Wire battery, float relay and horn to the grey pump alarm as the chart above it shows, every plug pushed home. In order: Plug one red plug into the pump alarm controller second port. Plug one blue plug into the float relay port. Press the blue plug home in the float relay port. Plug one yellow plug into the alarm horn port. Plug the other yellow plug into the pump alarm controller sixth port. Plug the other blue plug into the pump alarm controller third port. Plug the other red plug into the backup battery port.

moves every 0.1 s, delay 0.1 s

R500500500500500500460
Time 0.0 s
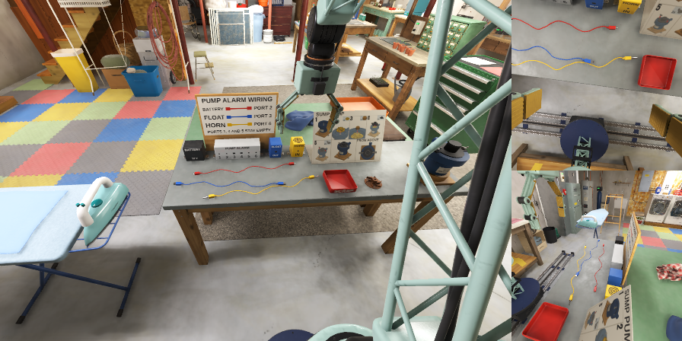C544 R549609418500600500600500505176e551457322

R500505504500502500460
R501513511500506500460
R501523520500512500460
R502529527500518500460
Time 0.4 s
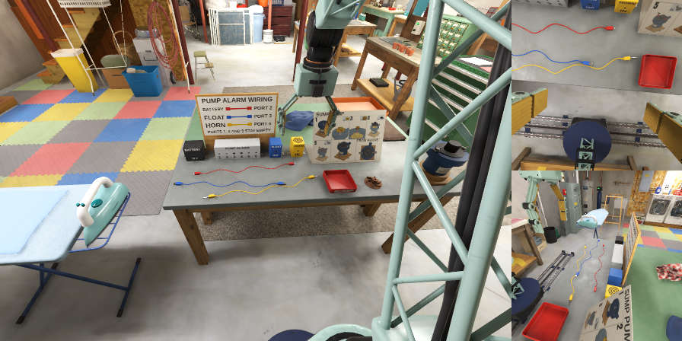C544 R549613422500600500600500498155e551459325

R502534530500521500460
R502536532501521500460
R502536532502521500460
R502536532502521500460
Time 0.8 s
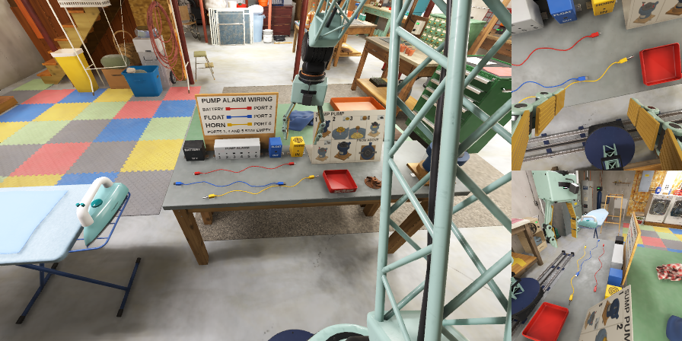C544 R550628435500600498594500467106e551470341

R503537533502522500460
R503537534502522499460
R503537533502522499460
R502537533503522500500
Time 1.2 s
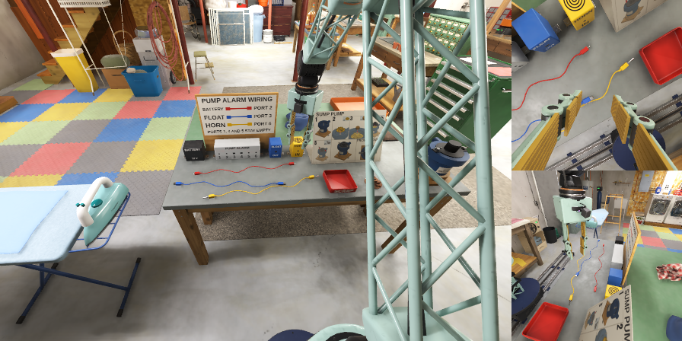C544 R551647451500600497576498435041e552488362

R503538533503521500500
R503538531503521500500
R502539530503522500500
R502540529503522499500
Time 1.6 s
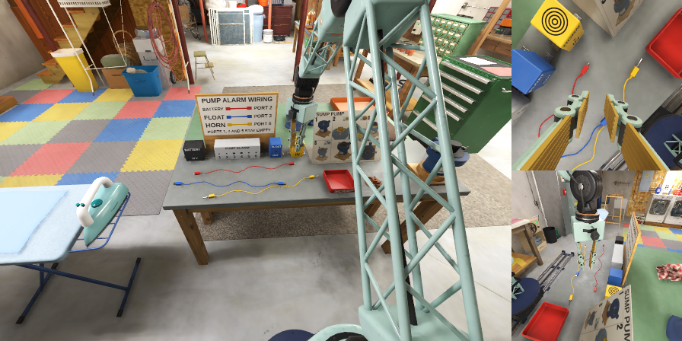C544 R552661463500600498554498416030e552500372

R502540527503522499500
R502537522503521500500
R502531515503518500500
R501524508503512500500
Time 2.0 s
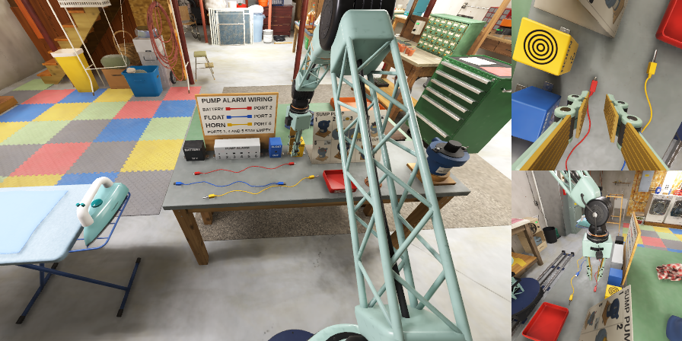C544 R553678474500600498524498403030e553517384

R500515503502507500500
hold
hold
hold
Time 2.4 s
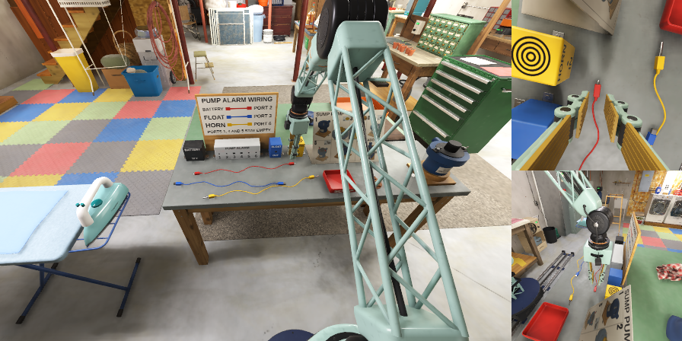C544 R553684475500600499514499401030e553522387

R500502500
R500513500
R500523500
R500530500
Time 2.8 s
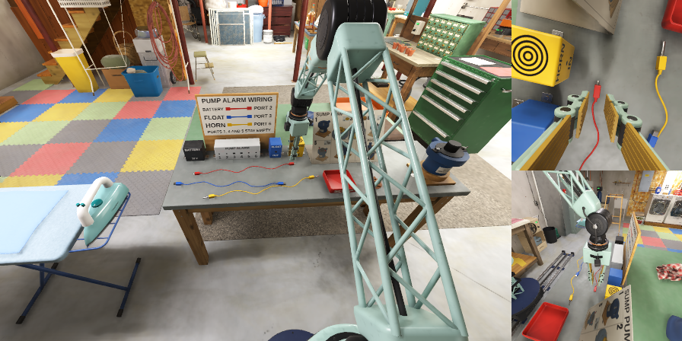C544 R553687475500600499515499401030e553523388

R500528500
R500521500
R500513500
R500506499
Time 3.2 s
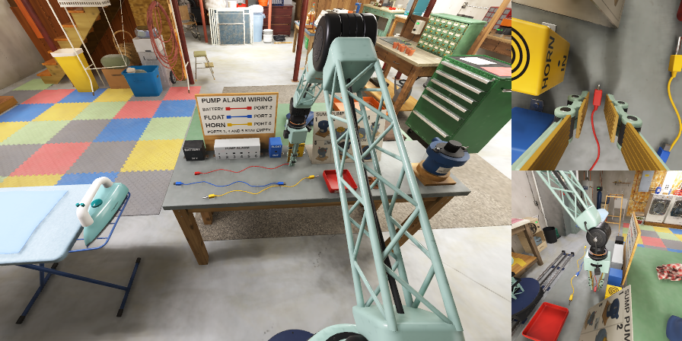C544 R553698475500600499515499401030e553530391

hold
hold
R500499500501500500470
hold
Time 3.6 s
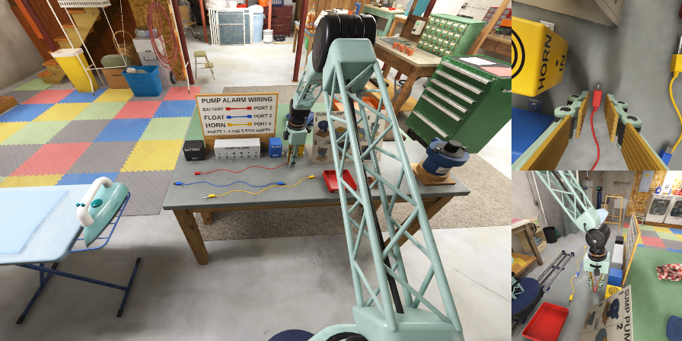C544 R553699475500600500515500401030e553531392

hold
hold
hold
hold
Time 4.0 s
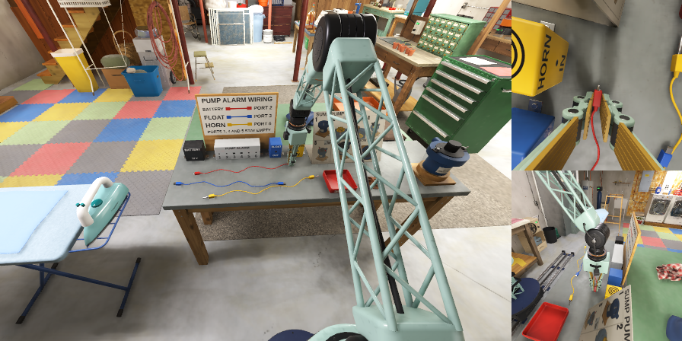C544 R553699475500600500515500401013e553531392

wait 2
R498490500
R493480500500498500500
R478478499500492500500
R462484500499485499500
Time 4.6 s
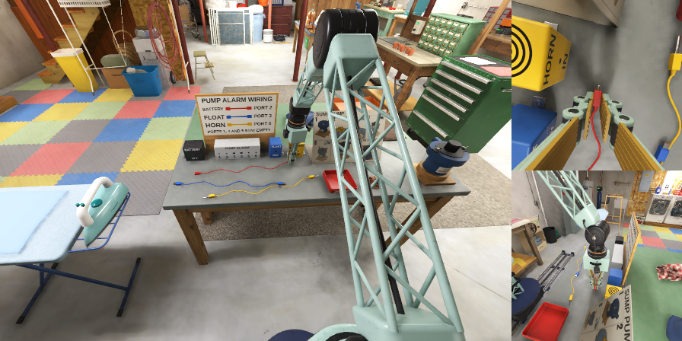C544 R552695475500600501516501401013e552528390

R451491499499480499500
R447495499499477500500
R447498499500476500500
R447498499500476501500
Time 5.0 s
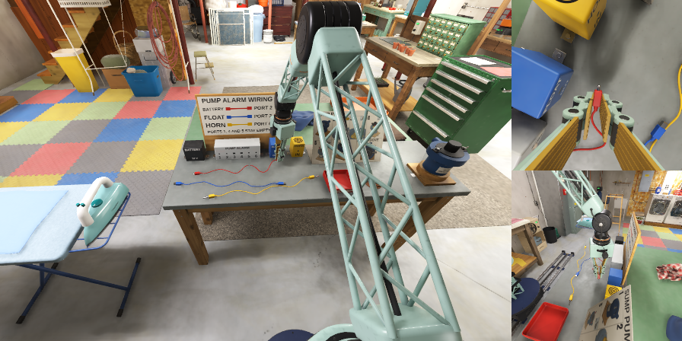C544 R529689475501600500548500412013e535525388

R448498498500476501500
R448499498500476501500
R447499499500476501500
R447499499500476501500
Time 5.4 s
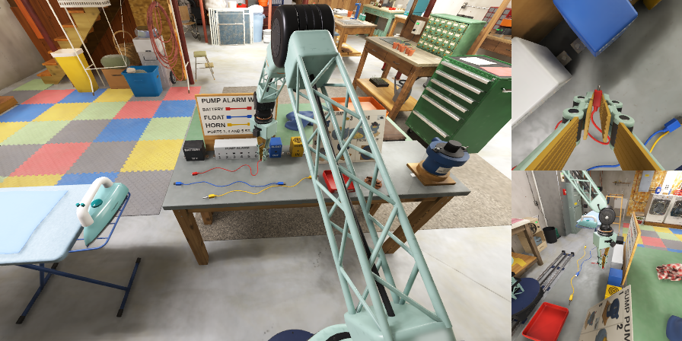C544 R509689474501600500574499433013e525526387

R447498499500476502500
R447498498500476502500
R448498499500476501500
R448499500500477501500
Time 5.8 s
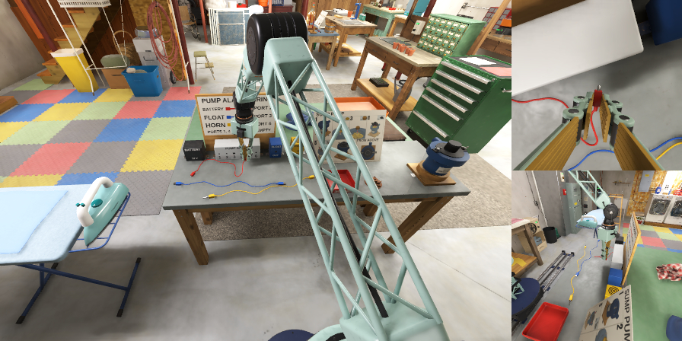C544 R485688474501600500594499465013e511530385

R451500502500478501500
R457500504501480501500
R469502507501486502500
R481502509501493502500
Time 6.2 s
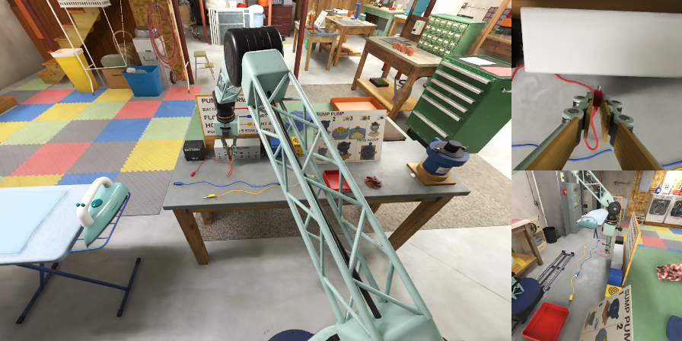C544 R464688475501600499600498498013e498536384

R492502507500497502500
hold
R501500500
hold
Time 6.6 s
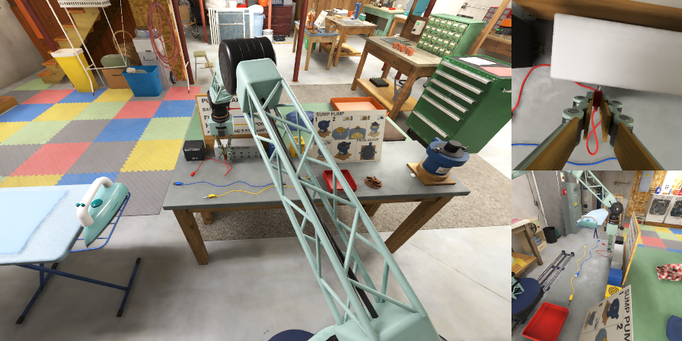C544 R459689477500600499600500506013e496541385

hold
hold
R500500503
R500500507
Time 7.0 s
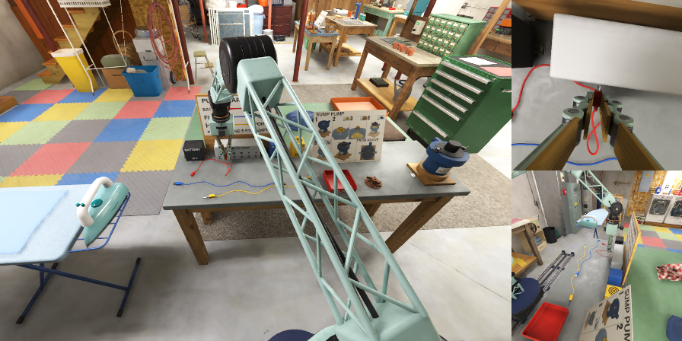C544 R459688477500600500600500505013e496540385

R500500508
R500500508
R500499507501500500500
R500500509
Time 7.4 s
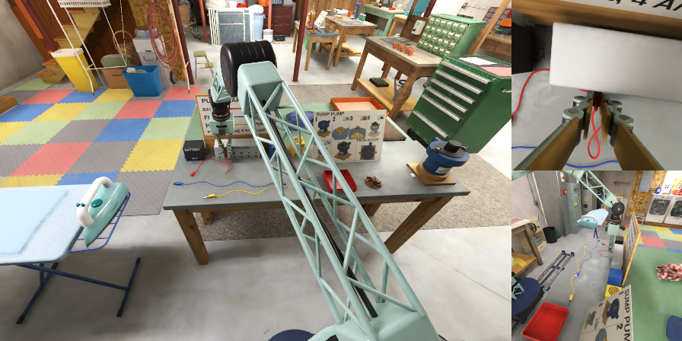C544 R459688480500600499600500506013e496543386

R499500510
R499500511
R500500509
hold
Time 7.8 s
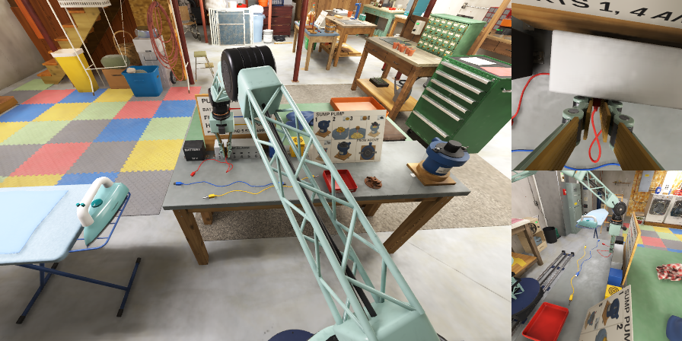C544 R459688482500600497600500506013e496547388

hold
R500500503
R500500499
R500500498
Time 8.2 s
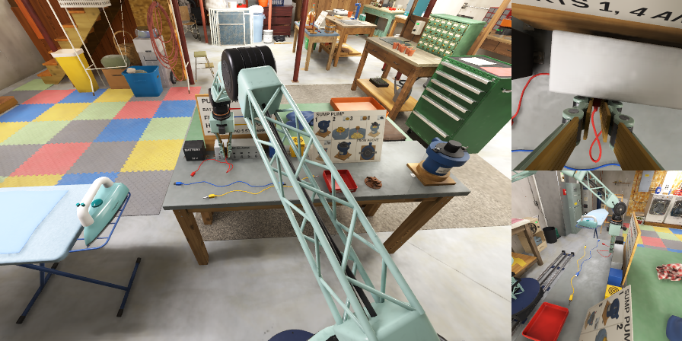C544 R459688482500600499600500506013e496545387

hold
hold
R501499499499500499517
R501499499500500500500
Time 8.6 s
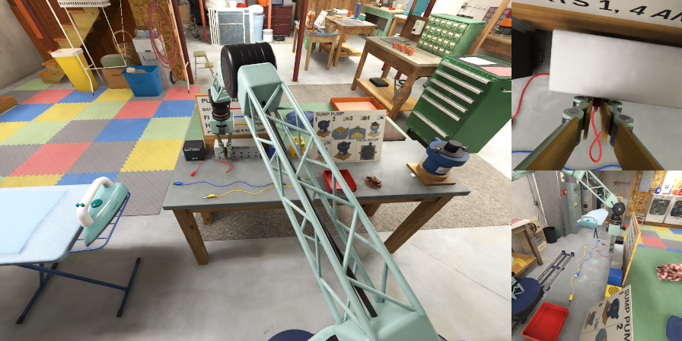C544 R458688481500600500600500506013e496544386

hold
hold
hold
hold
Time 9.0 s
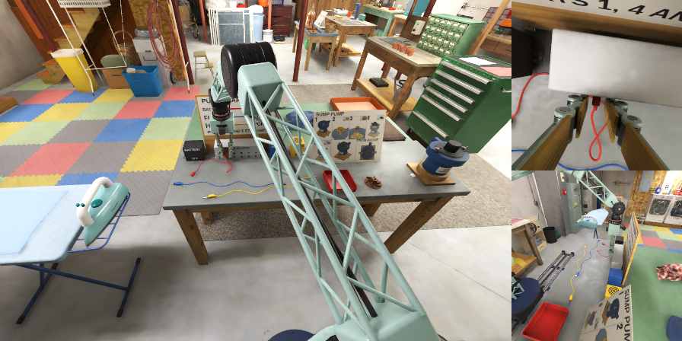C544 R459688481500600500600500506030e496544386

hold
hold
R501491492500501500500
R504482484500502500500
R517478477500508500500
